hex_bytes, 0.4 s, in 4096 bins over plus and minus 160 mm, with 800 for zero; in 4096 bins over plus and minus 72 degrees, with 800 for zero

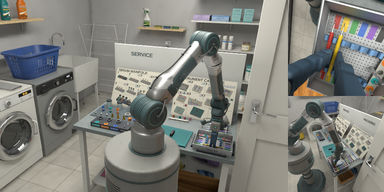R 402 764 1183, -7 98 -17, 35 19 92, 12. Base. Camera 786, 1 37 93, 100 -2 0

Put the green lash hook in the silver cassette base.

7FC8316D97F37FA801DDD800800800
